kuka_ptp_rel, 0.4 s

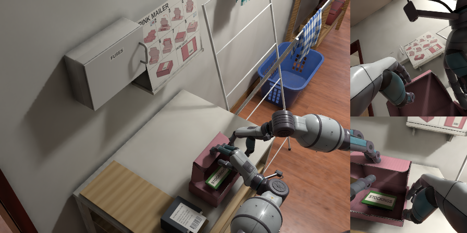R joints 23 28 -27 118 19 -73 54, 596 -94 864, 2 36 -93, 99 -15 -3, 30, tips 21 33 153, 29 84 154, 6 84 154. L joints 64 39 -100 118 -50 -86 106, 620 29 957, 85 -6 -53, -53 0 -85, 35, tips 21 -33 153, 30 -86 154, 6 -90 154. Torso joints 543. Base. Camera 249 826 2094, 41 -55 -73, -80 -60 0

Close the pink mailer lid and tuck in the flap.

R: GRIP(42.3)
L: PTP_REL {A1 -0.52, A2 0.08, A3 -0.18, A4 0.11, A5 -0.58, A6 -0.25, A7 0.08}
L: GRIP(40.3)
L: SET_thumb({thumb_x 0.2, thumb_y -1.0, thumb_z -0.2})
L: SET_index({index_x 0.0, index_y 1.1, index_z 0.7})
L: SET_middle({middle_x -0.6, middle_y 3.0, middle_z 0.7})
